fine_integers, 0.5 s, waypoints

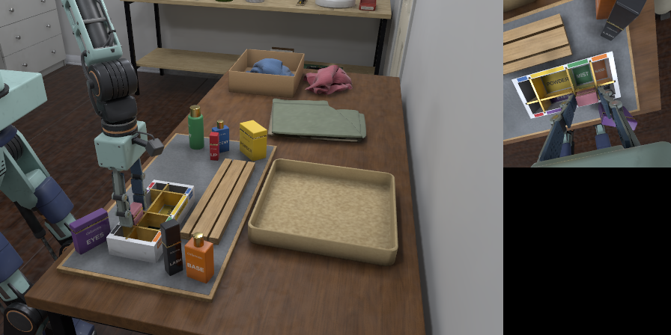R 481 -161 861, 1 1 -100, -5 -100 -1, 51. Camera 866 -873 1420, -16 85 -51, 98 20 2
48119,-16140,86069,-31329,733,-83,5135

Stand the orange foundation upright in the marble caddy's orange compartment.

49541,-16938,90385,-31378,872,-31,5133
